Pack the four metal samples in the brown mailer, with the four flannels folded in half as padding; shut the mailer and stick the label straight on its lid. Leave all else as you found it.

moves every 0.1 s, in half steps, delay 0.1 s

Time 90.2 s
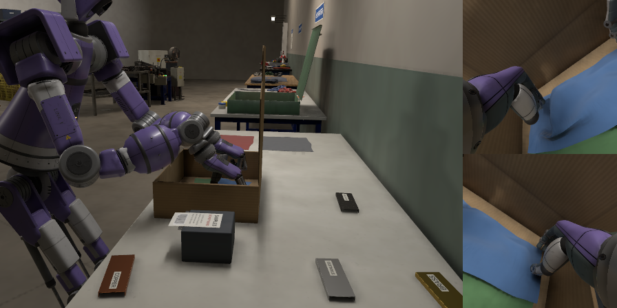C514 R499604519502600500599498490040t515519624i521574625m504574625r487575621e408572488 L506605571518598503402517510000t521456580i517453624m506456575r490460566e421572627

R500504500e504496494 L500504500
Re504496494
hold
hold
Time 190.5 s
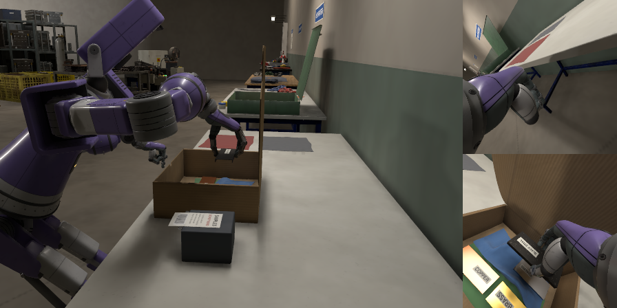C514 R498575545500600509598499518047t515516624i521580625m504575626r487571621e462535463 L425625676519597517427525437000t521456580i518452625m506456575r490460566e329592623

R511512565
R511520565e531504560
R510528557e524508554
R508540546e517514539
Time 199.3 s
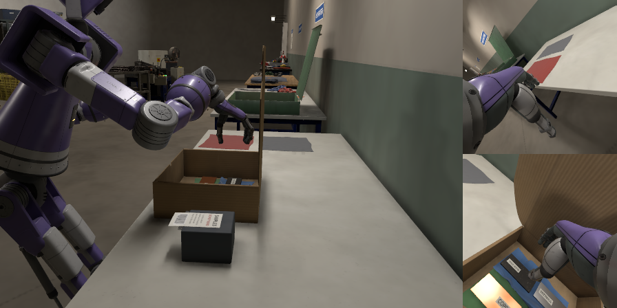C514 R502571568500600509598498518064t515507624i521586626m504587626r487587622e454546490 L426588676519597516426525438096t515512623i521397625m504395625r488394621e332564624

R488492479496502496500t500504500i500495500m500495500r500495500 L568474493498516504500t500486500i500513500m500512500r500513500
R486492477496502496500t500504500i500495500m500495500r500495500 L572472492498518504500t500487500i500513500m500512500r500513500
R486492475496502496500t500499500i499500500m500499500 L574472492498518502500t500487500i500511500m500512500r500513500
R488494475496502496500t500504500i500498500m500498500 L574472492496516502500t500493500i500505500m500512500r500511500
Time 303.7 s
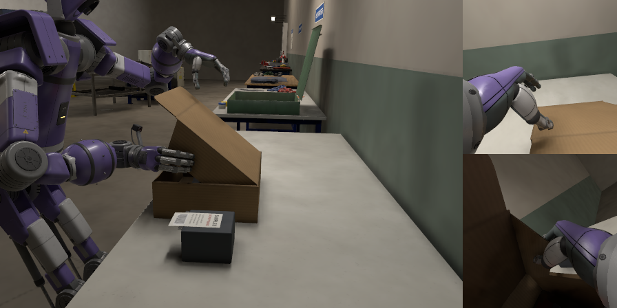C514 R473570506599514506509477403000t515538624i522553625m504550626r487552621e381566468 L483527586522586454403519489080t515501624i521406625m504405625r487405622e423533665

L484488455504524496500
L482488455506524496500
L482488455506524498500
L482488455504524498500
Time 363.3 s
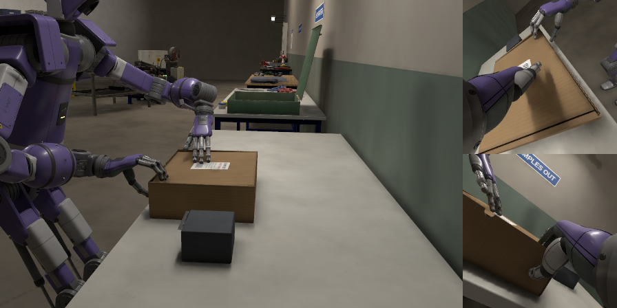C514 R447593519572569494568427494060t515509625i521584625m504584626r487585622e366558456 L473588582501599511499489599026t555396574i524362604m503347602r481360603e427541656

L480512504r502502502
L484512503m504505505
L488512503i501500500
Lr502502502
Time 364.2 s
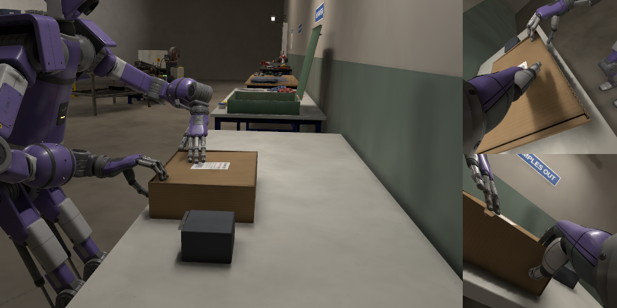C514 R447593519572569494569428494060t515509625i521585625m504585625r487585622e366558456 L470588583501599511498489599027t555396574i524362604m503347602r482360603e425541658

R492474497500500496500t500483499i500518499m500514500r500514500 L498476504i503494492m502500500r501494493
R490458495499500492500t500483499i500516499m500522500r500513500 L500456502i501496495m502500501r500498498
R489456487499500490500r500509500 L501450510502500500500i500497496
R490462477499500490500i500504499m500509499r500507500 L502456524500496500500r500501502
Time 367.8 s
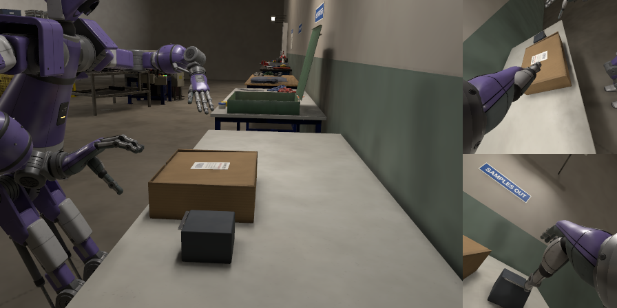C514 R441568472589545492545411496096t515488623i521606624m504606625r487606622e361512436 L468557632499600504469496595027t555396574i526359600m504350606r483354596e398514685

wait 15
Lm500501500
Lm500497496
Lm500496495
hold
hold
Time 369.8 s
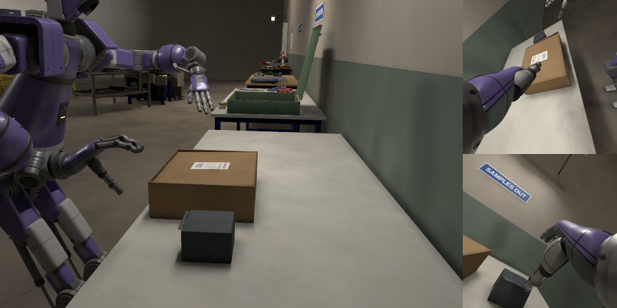C514 R441568472589545492545411496096t515488623i521606624m504606625r487606622e361512436 L468557632499600504469496595027t555396574i526359600m504350606r483354596e398514685

hold
hold
Lm500501500
Lm500497496
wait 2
Li500497496
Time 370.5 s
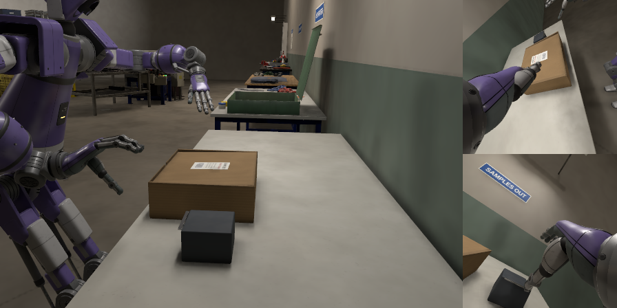C514 R441568472589545492545411496096t515488623i521606624m504606625r487606622e361512436 L468557632499600504469496595027t555396574i526358599m504350606r483354596e398514685

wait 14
Lm500501500
Lm500497496
Lm500496495
hold
hold
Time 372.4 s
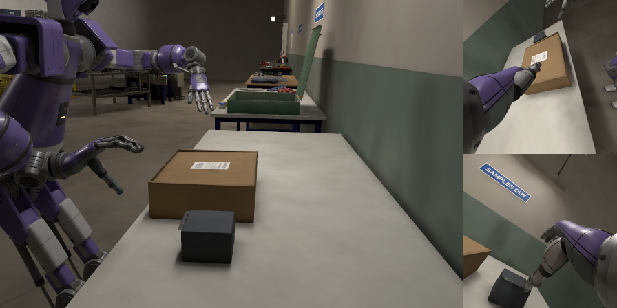C514 R441568472589545492545411496096t515488623i521606624m504606625r487606622e361512436 L468557632499600504469496595027t555396574i526358599m504350606r483354596e398514685

Li501497496
hold
Lm500501500
Li500498498m500497496
hold
Li500498497
Li500498497
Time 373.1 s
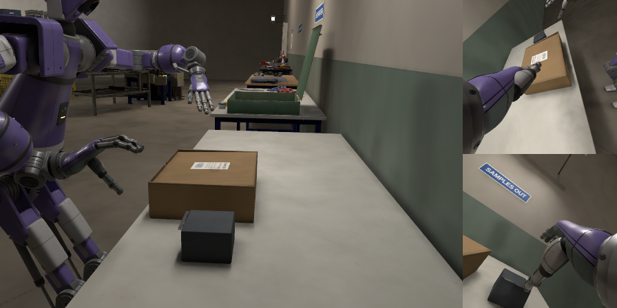C514 R441568472589545492545411496096t515488623i521606624m504606625r487606622e361512436 L468557632499600504469496595028t555396574i527356597m504350606r483354596e398514685

Li500499499
Li500501501
hold
Li500501501
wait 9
Lm500501500
Lm500497496
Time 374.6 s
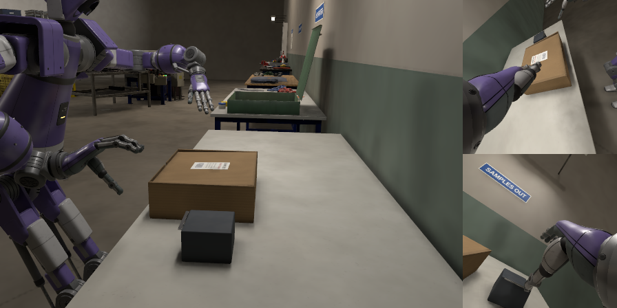C514 R441568472589545492545411496096t515488623i521606624m504606625r487606622e361512436 L468557632499600504469496595028t555396574i527356596m504350606r483354596e398514685

Lm500496495
hold
hold
hold
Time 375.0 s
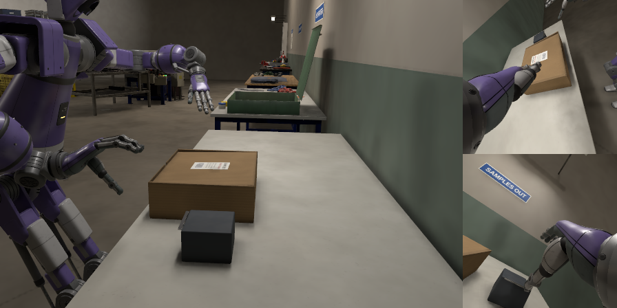C514 R441568472589545492545411496096t515488623i521606624m504606625r487606622e361512436 L468557632499600504469496595028t555396574i527356596m504350606r483354596e398514685

hold
Lm500501500
Lm500497496
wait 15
Lm500501500
Lm500497496
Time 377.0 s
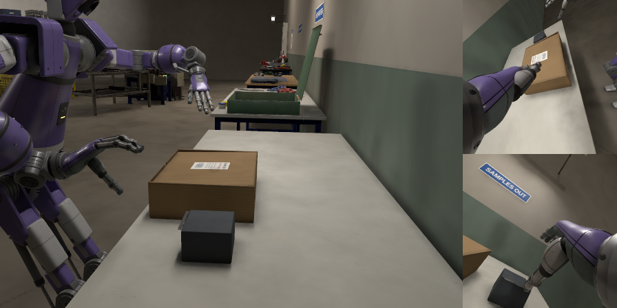C514 R441568472589545492545411496096t515488623i521606624m504606625r487606622e361512436 L468557632499600504469496595028t555396574i527356596m504350607r483354596e398514685

Lm500496495
hold
hold
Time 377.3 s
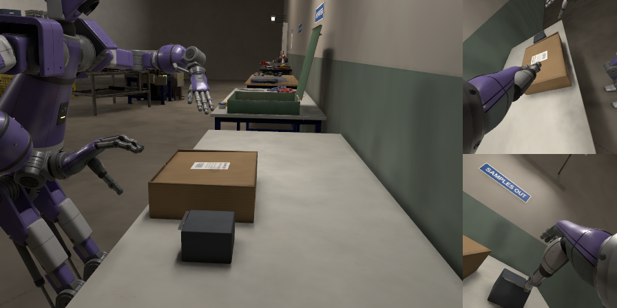C514 R441568472589545492545411496096t515488623i521606624m504606625r487606622e361512436 L468557632499600504469496595028t555396574i527356596m504350607r483354596e398514685

hold
hold
Lm500501500
Lm500497496
done
